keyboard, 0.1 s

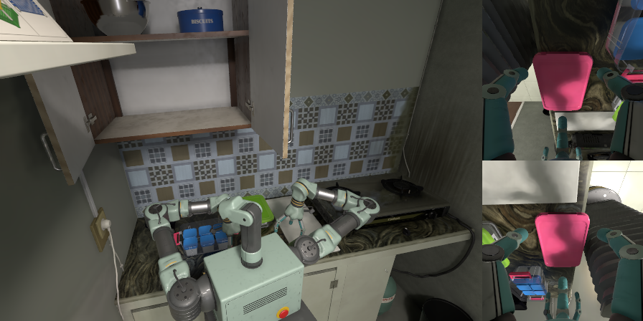R 198 843 953, -21 98 -4, -31 -11 -94, 118, tips 0 -67 147, 58 34 146, -58 34 146. L -55 866 904, 20 98 4, -65 10 75, 118, tips 0 67 147, 58 -34 147, -58 -34 147. Base. Camera 1864, -2 43 90, 100 4 0

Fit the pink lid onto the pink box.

R> a2 x1 L> a2
